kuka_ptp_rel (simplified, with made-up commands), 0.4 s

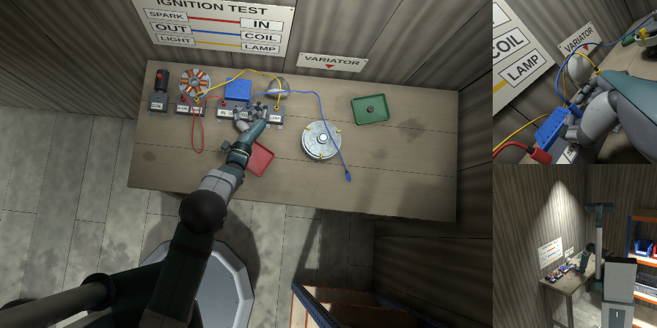R joints -56 74 90 -65 84, 422 604 48, -6 98 -18, 100 6 -1, 13, tips 19 28 107, 17 67 108, 6 45 69. Torso joints 684. Base. Camera 330 216 1222, 4 17 -98, 97 -25 -1

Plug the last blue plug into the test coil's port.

PTP_REL {A1 0.24, A2 -0.52, A3 1.19, A4 -0.65, A5 0.00}
GRIP(12.3)
SET_middle({middle_x 0.0, middle_y -1.2, middle_z 2.8})
